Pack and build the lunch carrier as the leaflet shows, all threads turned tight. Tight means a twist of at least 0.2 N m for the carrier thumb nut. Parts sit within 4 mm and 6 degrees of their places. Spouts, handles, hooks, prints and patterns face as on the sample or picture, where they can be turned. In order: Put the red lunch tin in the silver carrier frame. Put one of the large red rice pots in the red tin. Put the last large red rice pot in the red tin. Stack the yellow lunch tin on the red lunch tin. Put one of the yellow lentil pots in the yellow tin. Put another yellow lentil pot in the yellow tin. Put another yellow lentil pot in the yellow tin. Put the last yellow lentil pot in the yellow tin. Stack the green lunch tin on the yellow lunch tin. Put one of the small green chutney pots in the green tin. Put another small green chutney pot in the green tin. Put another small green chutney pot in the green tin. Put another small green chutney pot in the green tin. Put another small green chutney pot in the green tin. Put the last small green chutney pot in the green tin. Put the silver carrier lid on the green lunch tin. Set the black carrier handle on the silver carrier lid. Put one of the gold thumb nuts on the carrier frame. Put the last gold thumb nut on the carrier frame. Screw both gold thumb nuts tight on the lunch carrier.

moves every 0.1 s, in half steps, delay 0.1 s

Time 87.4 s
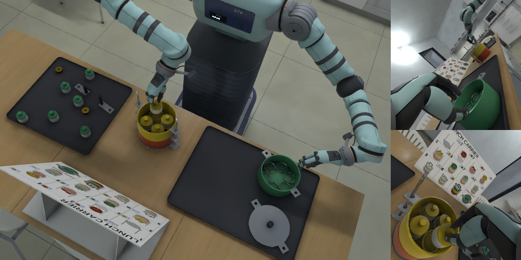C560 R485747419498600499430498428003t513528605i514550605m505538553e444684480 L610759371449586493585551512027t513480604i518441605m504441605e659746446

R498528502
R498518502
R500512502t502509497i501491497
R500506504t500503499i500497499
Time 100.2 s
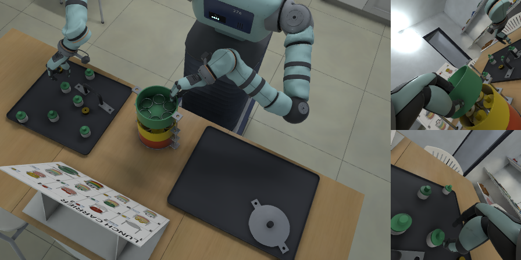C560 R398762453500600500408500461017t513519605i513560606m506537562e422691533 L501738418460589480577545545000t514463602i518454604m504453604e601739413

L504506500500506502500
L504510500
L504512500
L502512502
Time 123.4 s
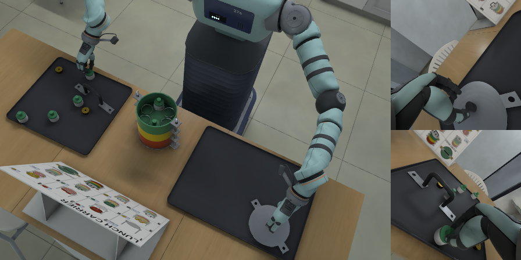C560 R419770469500600500440500420004t513527605i513551606m505536563e426688552 L580766328500600500556500583030t513482604i520439605m505439605e626726412

R502484502t501506498i501493498m500500498
R502470500t501511496i502489496m500500497
R504446498t501512496i502489496
R511422493t501512496i502488496m500500497
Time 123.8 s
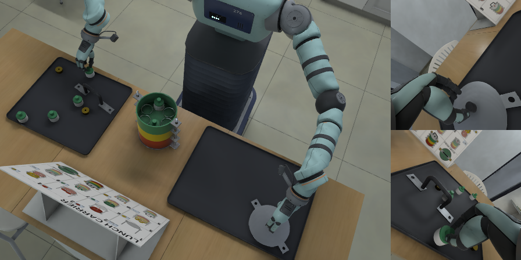C560 R419766469500600501440500420002t513528604i513550605m505536561e427688554 L580766328500600500556500583030t513482604i520439605m505439605e626726412

R522408484m500500497
R531402475
R544408463m500500497
R555418454500498500500
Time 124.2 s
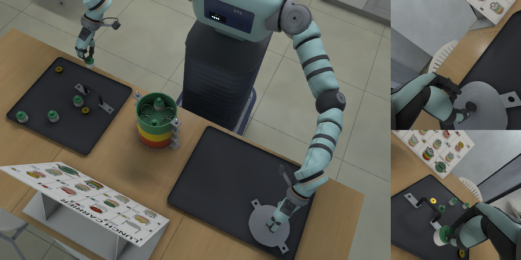C560 R424746465499600500440500420002t513528604i513550605m506537558e428686557 L580766328500600499556500583030t513482604i520439605m505439605e626726412

R562430446500496500500
R569440441500494500500m500500498e486476422
R573450437e492470409
R575454438498496500500e500468405
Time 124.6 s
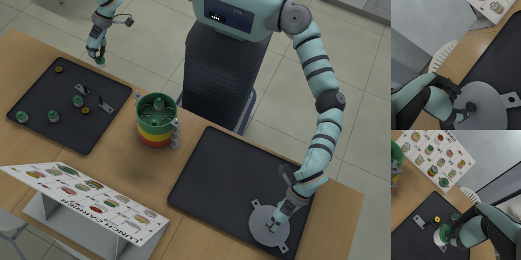C560 R438732452499600501442500418002t513529604i513550605m506537555e425683544 L580766328500600499556500583030t513482604i520439605m505439605e626726412

R575458438m500501498
R575456436500496500500
R575456436500496500500
R577458438498496498500
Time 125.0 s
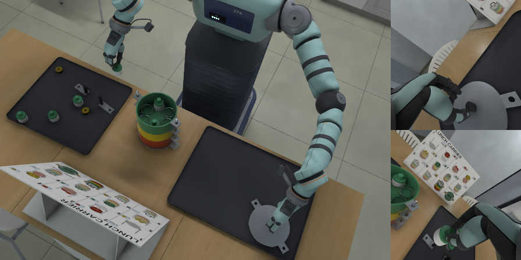C560 R455723438499600501445500417002t513529604i513550605m506538553e427675523 L580766328500600500556500583030t513482604i520439605m505439605e626726412

R577456438498496500500
R575456438498496500500
R575458436498496500500
R575462438498494500500
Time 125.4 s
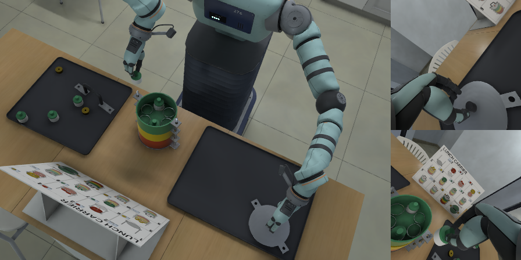C560 R472714423500600501447500415003t513529604i513550605m506538553e435669504 L580766328500600500556500583030t513482604i520439605m505439605e626726412

R575474436498494500500
R575492436498494500500
R564524445
R551554457
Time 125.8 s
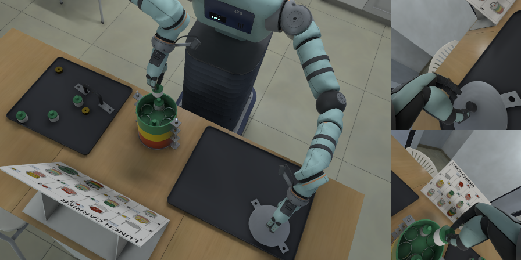C560 R489711409499600501450500413003t513529604i513550605m506538553e448665487 L580766327500600500556500583030t513482604i520439605m505439605e626726413

R531572473
R513576489
R502558498
R500534502
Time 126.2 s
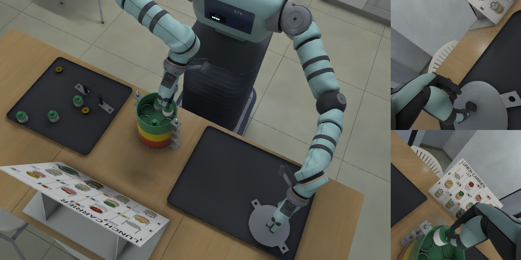C560 R495726403499600501450500413003t513529604i513550605m506538553e454672477 L580766327500600500556500583030t513482604i520439605m505439605e626726412

R500514504
hold
hold
hold
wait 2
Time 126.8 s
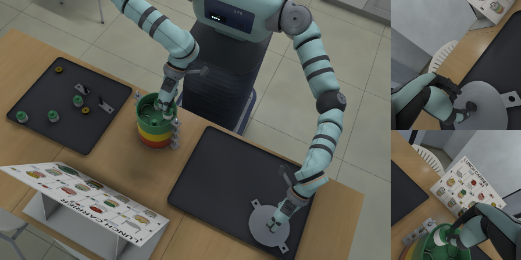C560 R495730403499600500450500413003t513529604i513550605m506538553e453674476 L580766327500600500556500583030t513482604i520439605m505439605e626726413

hold
R497496506
hold
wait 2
R500508502496500502500
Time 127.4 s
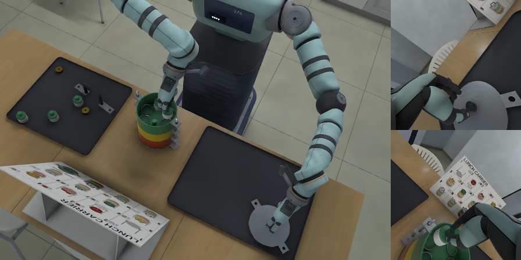C560 R495730403499600500450500413003t513529604i513550605m506538553e453674476 L580766327500600500556500583030t513482604i520439605m505439605e626726413

R498518502494500503500
R498532502496500504500
R500544502
R500540504
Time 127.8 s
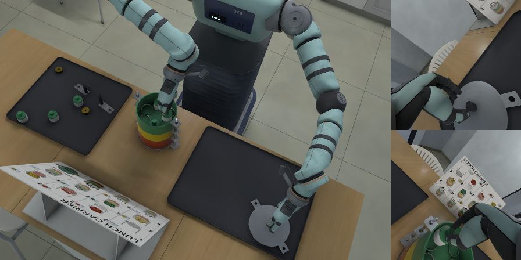C560 R495734403497600497450496413003t513529604i513550605m506538553e453676475 L580766327500600500556500583030t513482604i520439605m505439605e626726413

R500528504
R500518504
R500512504t501509498i501491497
R500506502t500503499i500497499
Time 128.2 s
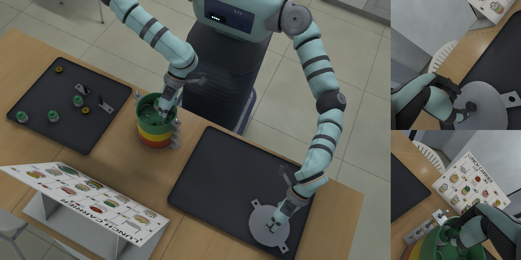C560 R495742403497600497450496413003t513529604i513550605m506538553e452680473 L580766327500600500556500583030t513482604i520439605m505439605e626726413

R498502502t500499500i500501500
R498500502t500499500
R500496504t500498500i500502500
R500486504t500498500i500502500
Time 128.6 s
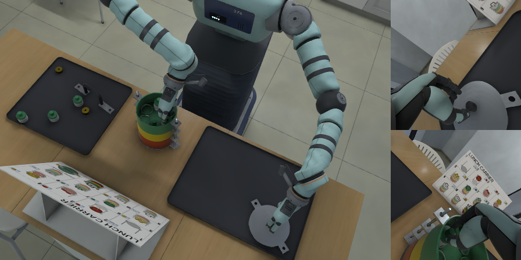C560 R495743403497600497450496413005t513527604i513551606m506538553e452680473 L580766327500600500556500583030t513482604i520439605m505439605e626726413

R496474504t500498500
R485454504i499502500m500500501
R469442509t500498500i499503500m500500503
R444454514500504500500t501494500i500507500m500499504
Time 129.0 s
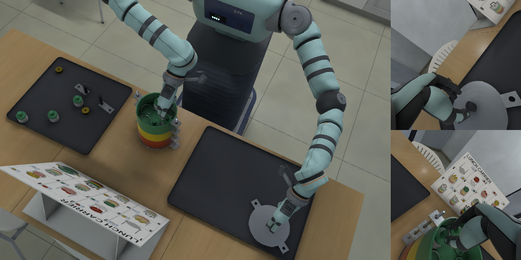C560 R493738403497600497450496413008t512525604i513553606m506538553e452678475 L580766327500600500556500583030t513482604i520439605m505439605e626726413

R420472518500506498500t500494500m500499506
R406492518500508498500m500499505
R399506519502508500500m500500505
R399512521502508500500t500499500
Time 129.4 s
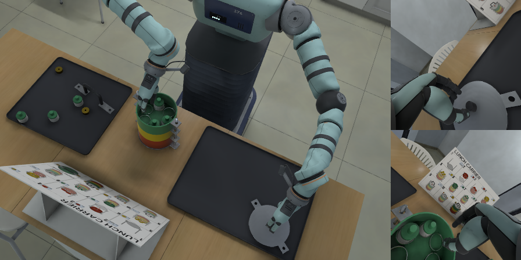C560 R478732406498600497447497415016t513520604i513560606m506536559e443676485 L580766328500600500556500583030t513482604i520439605m505439605e626726413

R399512521500508500500
R399510521500508500500
R399510521500508500500
R399512521500508500500
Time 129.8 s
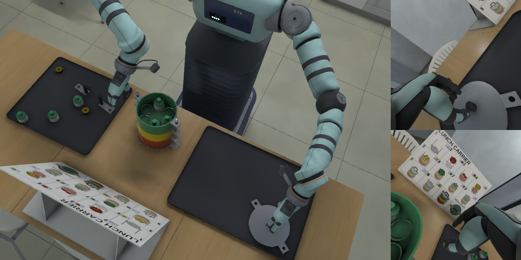C560 R455735410499600498442498418017t512519604i513560606m506537562e434679496 L580766328500600500556500583030t513482604i520439605m505439605e626726413

R399512521502508500500
R399510519502508500500
R401510520500508500500
R401512522500508500500
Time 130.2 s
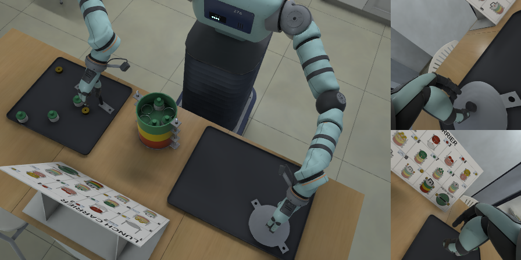C560 R433738414499600499437499422017t512519604i513560606m506537562e428683505 L580766328500600500556500583030t513482604i520439605m505439605e626726413

R401512522500508500500
R401514520500508500500
R403522520500510500500
R414540517500508500500
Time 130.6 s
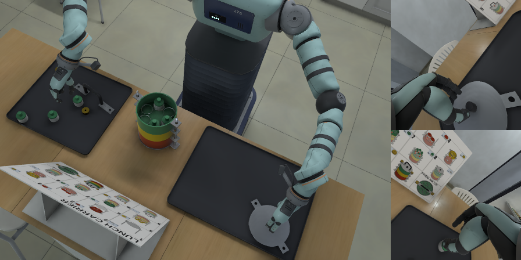C560 R410741418500600500433500426017t512519604i513560606m506537562e425686511 L580766328500600500556500583030t513482604i520439605m505439605e626726413

R428558514500504500500
R453568511
R475568507
R489550505
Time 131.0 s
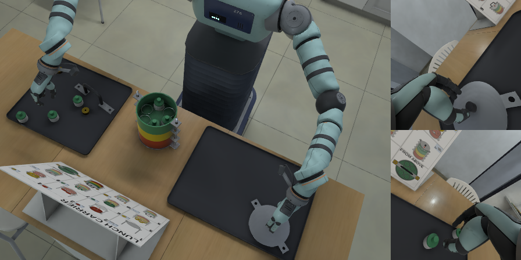C560 R394754421501600500430501429017t512519604i513560606m506537562e424693510 L580766328500600500556500583030t513482604i520439605m505439605e626726412

R498530502
R502512502
R504502502
hold
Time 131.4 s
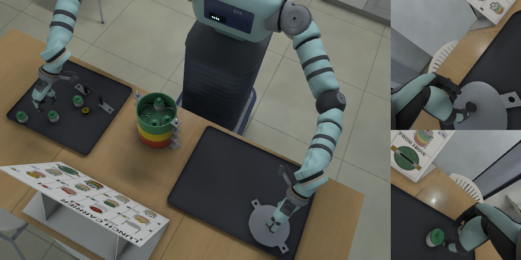C560 R393762421500600500430500429017t512519604i513560606m506537562e423697509 L580766328500600500556500583030t513482604i520439605m505439605e626726413

hold
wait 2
R502496500
R504494500
hold
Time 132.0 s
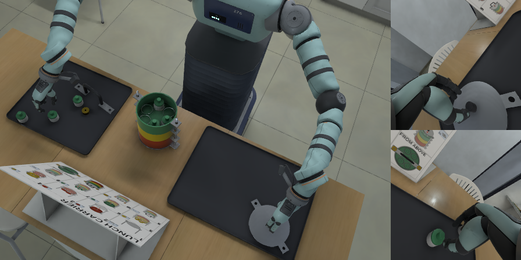C560 R393762421500600500430500429017t512519604i513560606m506537562e423697509 L580766328500600500556500583030t513482604i520439605m505439605e626726413

R502496502
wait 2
R502504500
R502514500t500503500i500497500
R502524500t500502500
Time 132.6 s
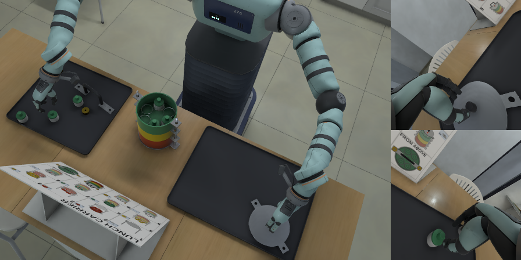C560 R393763421500600500430500429017t512519604i513560606m506537562e424697509 L580766328500600500556500583030t513482604i520439605m505439605e626726413

R502530500500502500500t501506499i501493499m500500499
R502526500t500504500i500495500m500500501
R502516502i500495500
R500506504t500502500i500496500
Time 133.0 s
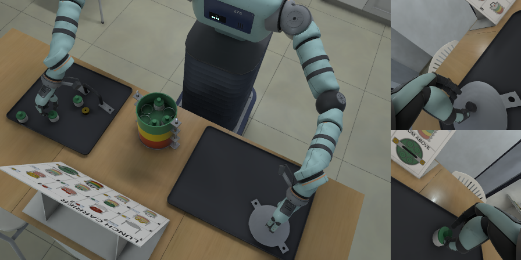C560 R394769420500600500429500429010t513523604i513555605m506537562e424700507 L580766328500600500556500583030t513482604i520439605m505439605e626726413

Rt500503500i500495500
R502498502t500503500i500495500
Rt500503500i500495500
Rt500499500i500498499
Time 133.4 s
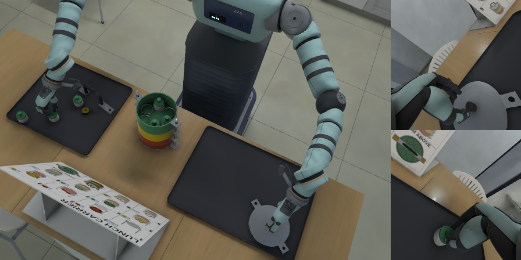C560 R393770421500600500429500429005t513526604i513550606m506537563e424701507 L580766328500600500556500583030t513482604i520439605m505439605e626726413

R502494502t500504499i501494498m500500499
R502486502t501509497i502491496m500500497
R502472502t501513496i502489496
R506448501m500500497
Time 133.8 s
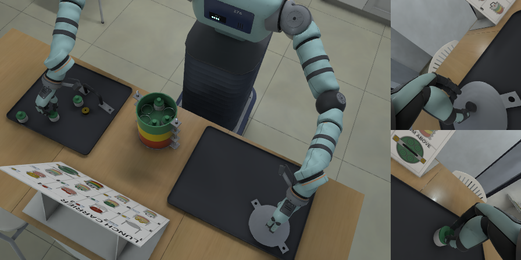C560 R393769421500600500429500429004t513525604i513548605m506537562e424701507 L580766328500600500556500583030t513482604i520439605m505439605e626726413

R514426500m500500497
R528414497
R539410494m500500497
R549420493500496500500
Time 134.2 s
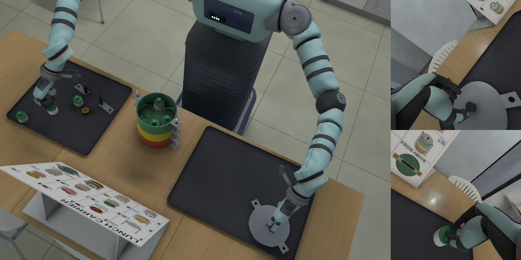C560 R396755420500600500429500429003t513527604i514548605m506537558e424694510 L580766328500600500556500583030t513482604i520439605m505439605e626726413

R555436492500490500500
R561450490502480500500m500500498
R566458489502470500500
R578464488500468500500
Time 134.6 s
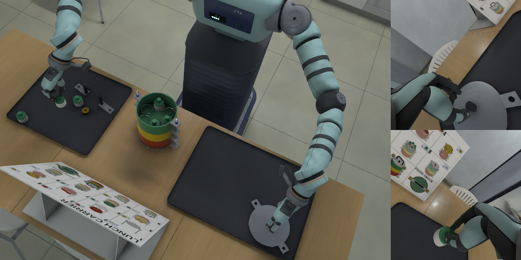C560 R408741418499600500436500424003t513527604i514548605m506537556e425687511 L580766328500600500556500583030t513482604i520439605m505439605e626726412

R590468486498468498500m500500498e510482485
R596472484500470498500
R600472483500472500500
R600474483500474500500
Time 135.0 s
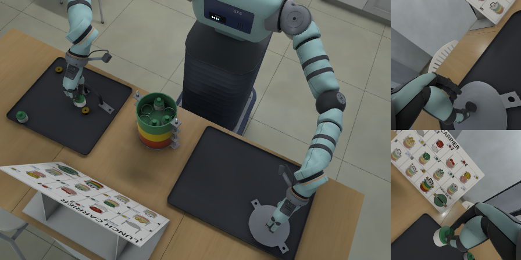C560 R427735414499600500456500410003t513527604i514548605m506537554e427683510 L580766328500600500556500583030t513482604i520439605m505439605e626727412

R598474482500474498500
R598474484500472498500
R598474484500472498500
R596474484500474500500
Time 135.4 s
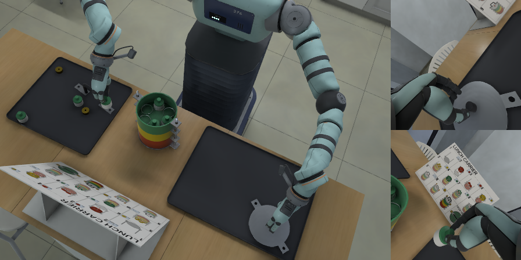C560 R449729410499600500475500403003t513527604i514548605m506537553e430681503 L580766328500600500556500583030t513482604i520439605m505439605e626727412

R592474484500476500500
R576480488500476498500
R557488492498476498500
R543502495
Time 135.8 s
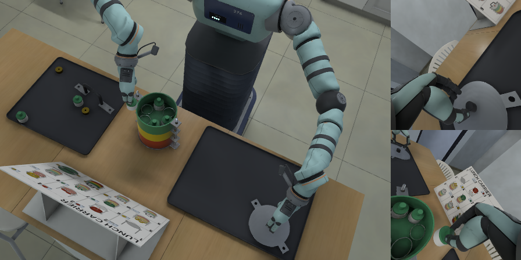C560 R469725406499600501494500400003t513527604i514548605m506537553e434678495 L580766327500600500556500583030t513482604i520439605m505439605e626727412

R535516496500496500500
R520522498500498500500
R508522501t502511497m500501499
R502512504
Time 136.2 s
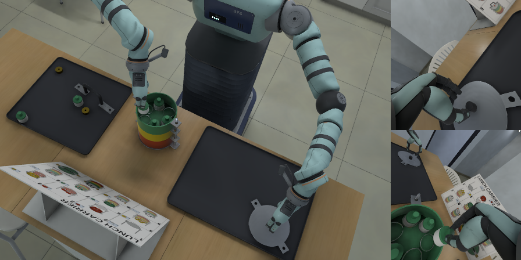C560 R476728405499600500501500400003t513527604i514548605m506537553e436679491 L580766327500600500556500583030t513482604i520439605m505439605e626727412

R500502504
hold
hold
hold
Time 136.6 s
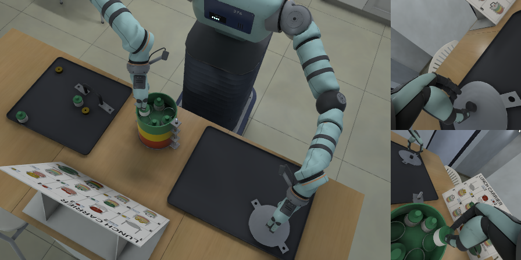C560 R477730405500600500501500400004t513527604i514548605m506538552e436680491 L580766328500600500556500583030t513482604i520439605m505439605e626727412

hold
R498498504
hold
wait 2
R498506502498500500500
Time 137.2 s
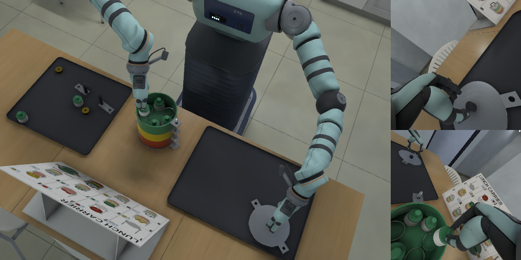C560 R476730405500600500501500400004t513527604i514548605m506538552e436681491 L580766328500600500556500583030t513482604i520439605m505439605e626727412

R498518502
R498532504498500500500
R500542504
R500538502
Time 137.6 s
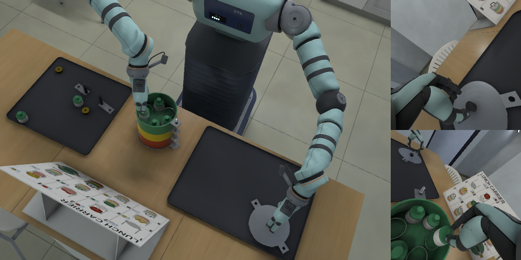C560 R476736405500600499501499400004t513527604i514548605m506538552e435683491 L580766327500600500556500583030t513482604i520439605m505439605e626727412

R500528502
R500518504
R500512504t501509498i501492498
R500506502t500503499i500497499
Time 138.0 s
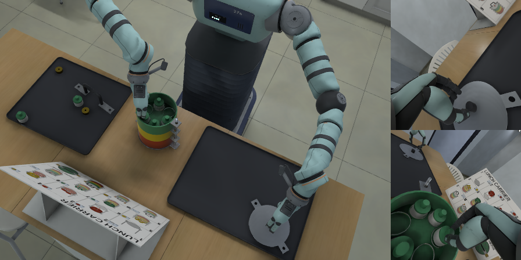C560 R476742405500600499501499400004t513527604i514548605m506538552e434686490 L580766327500600500556500583030t513482604i520439605m505439605e626727412

R502502502t500499500i500501500
Rt500498500
R500496502t500498500i500502500
R498486504t500498500
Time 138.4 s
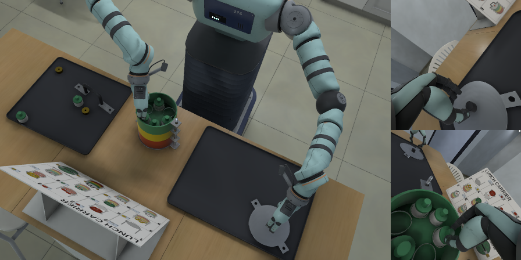C560 R476743405500600499501499400006t513525604i513550605m506538552e434687490 L580766327500600500556500583030t513482604i520439605m505439605e626727412

R495476506
R483470512500502500500i500503500m500500502
R466470520500504500500t500499500i500504500
R446486530500510500500t500495500i500508500m500499506
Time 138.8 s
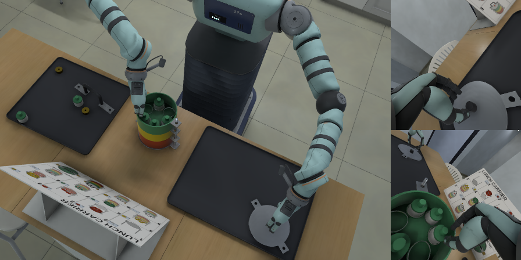C560 R473738406500600499499499400009t513524604i513552605m506538553e434685492 L580766327500600500556500583030t513482604i520439605m505439605e626727412

R431504539500514500500m500497505
R419516546500516498500m499499506
R412518549500516500500m499500505
R410518551502516500500
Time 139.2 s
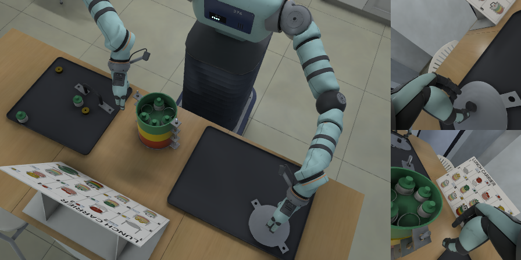C560 R457740415501600499489499401016t513519604i513559605m505536560e428685503 L580766328500600500556500583030t513482604i520439605m505439605e626727412

R412518549502516500500i499501500e484504557
R412518549500516500500e488502553
R412518549500516500500
R412520549502516500500
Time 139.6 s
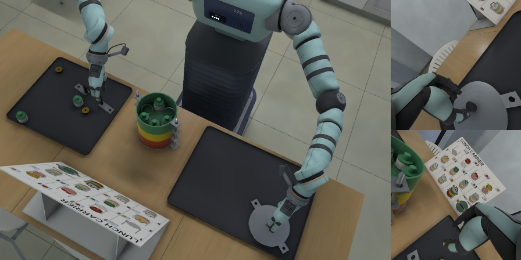C560 R438745425501600499477499403017t513519604i513560605m505537562e424686518 L580766328500600500556500583030t513482604i520439605m505439605e626726413

R412522549502516500500
R419524546502516502500
R427530538500516502500
R446544530500512500500
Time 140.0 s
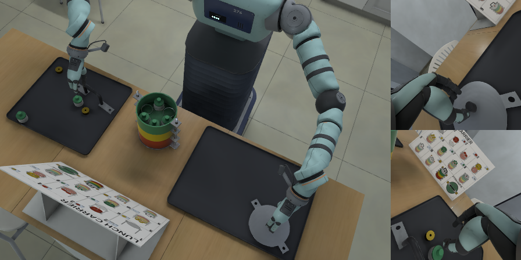C560 R419751435500600500466500406017t513519604i513560605m505537562e422688529 L580766328500600500556500583030t513482604i520439605m505439605e626726413

R466554520
R483546510
R495528506
R502512502
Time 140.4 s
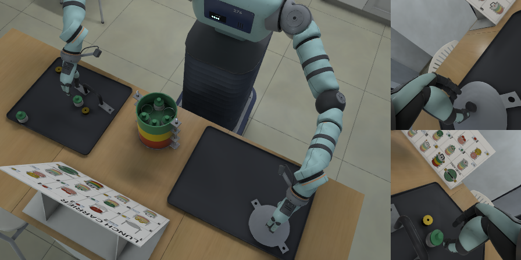C560 R412761438501600500462500407017t513519604i513560605m505537562e422691531 L580766328500600500556500583030t513482604i520439605m505439605e626726413

hold
hold
R502496502
hold
hold
R502496500
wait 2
R502496502
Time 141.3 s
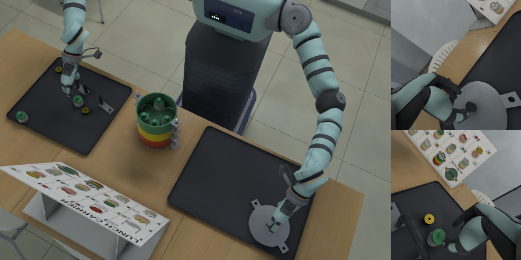C560 R412762438500600500462500407017t513519604i513560605m505537562e421692530 L580766328500600500556500583030t513482604i520439605m505439605e626726413

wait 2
R502504500
R502512498500498502500t500502500i500497500
R502524498t500504500i500495500
R502532498i500494500
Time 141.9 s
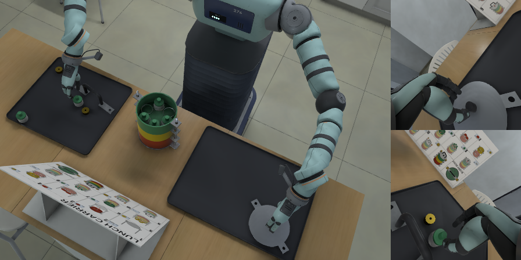C560 R412764438500600500463500407016t513519604i513559606m505537562e421693529 L580766328500600500556500583030t513482604i520439605m505439605e626726413

R502526500t500504501i500494500
R502516500i501494500
R502506502t500504500i501494500
Rt500505500i501494500
